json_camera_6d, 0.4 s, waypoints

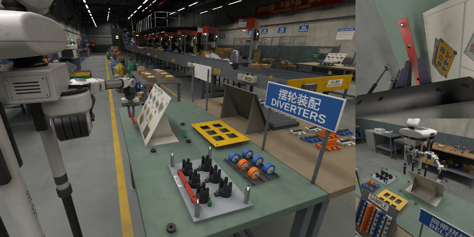R -312 -22 1323, -1 93 37, 94 -11 31, 15. Base. Camera 534, -1 -93 -36
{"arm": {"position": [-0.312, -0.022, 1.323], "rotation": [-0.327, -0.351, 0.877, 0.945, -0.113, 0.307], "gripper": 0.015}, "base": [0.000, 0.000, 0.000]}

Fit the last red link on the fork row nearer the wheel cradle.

{"arm": {"position": [-0.313, -0.168, 1.268], "rotation": [-0.336, -0.342, 0.878, 0.942, -0.113, 0.316], "gripper": 0.000}, "base": [0.000, 0.000, 0.000]}
